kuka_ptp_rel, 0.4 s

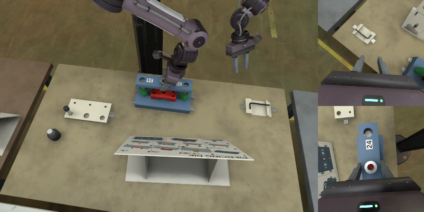R joints 95 -2 -127 85 -72 15 109, 403 -60 143, -15 -31 -94, -91 42 1, 54. L joints 87 70 -125 123 -34 -44 -47, 435 281 153, 50 7 -86, 15 -99 0, 40. Torso joints 917. Base. Camera 888 -227 902, -45 13 -89, 29 96 -1

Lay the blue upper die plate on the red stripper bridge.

R: PTP_REL {A1 -1.52, A2 -0.47, A3 -0.79, A4 -1.37, A5 0.73, A6 -0.77, A7 -0.35}
R: GRIP(43.9)
L: PTP_REL {A1 0.00, A2 -0.09, A3 0.03, A4 -0.04, A5 -0.08, A6 0.00, A7 0.10}
